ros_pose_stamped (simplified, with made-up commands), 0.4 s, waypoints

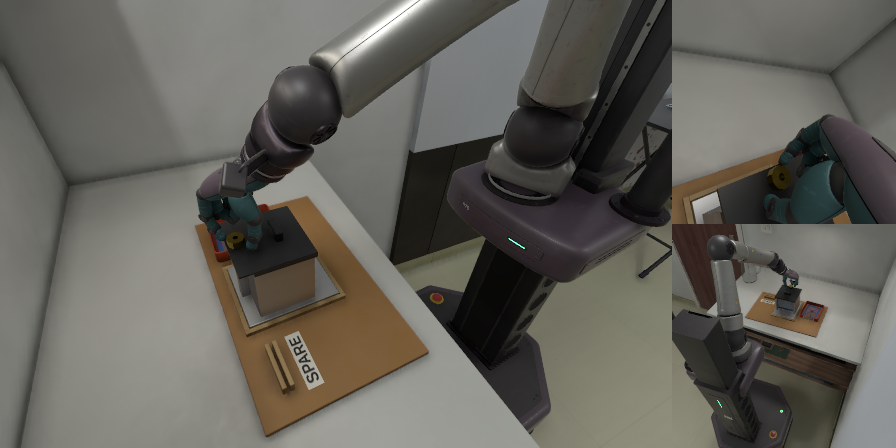R 582 -87 894, -2 1 -100, 63 -78 -2, 22, tips 15 21 124, 16 73 125, 6 44 74, -10 40 66, -22 39 59. Camera 658 314 1240, -40 -66 -63, -87 50 3
pose: {position: {x: 0.5823, y: -0.0875, z: 0.8935}, orientation: {x: -0.942, y: -0.334, z: 0.006, w: 0.006}}
gripper: {position: 0.0220}
thumb: {thumb_x: 0.0148, thumb_y: 0.0213, thumb_z: 0.1244}
index: {index_x: 0.0155, index_y: 0.0727, index_z: 0.1250}
middle: {middle_x: 0.0065, middle_y: 0.0439, middle_z: 0.0737}
ring: {ring_x: -0.0097, ring_y: 0.0403, ring_z: 0.0657}
little: {little_x: -0.0215, little_y: 0.0389, little_z: 0.0590}

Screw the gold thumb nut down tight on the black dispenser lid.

pose: {position: {x: 0.5818, y: -0.0870, z: 0.8943}, orientation: {x: -0.786, y: -0.618, z: 0.003, w: 0.002}}
gripper: {position: 0.0221}
thumb: {thumb_x: 0.0146, thumb_y: 0.0215, thumb_z: 0.1244}
index: {index_x: 0.0155, index_y: 0.0733, index_z: 0.1249}
middle: {middle_x: 0.0057, middle_y: 0.0441, middle_z: 0.0733}
ring: {ring_x: -0.0097, ring_y: 0.0403, ring_z: 0.0660}
little: {little_x: -0.0208, little_y: 0.0392, little_z: 0.0595}
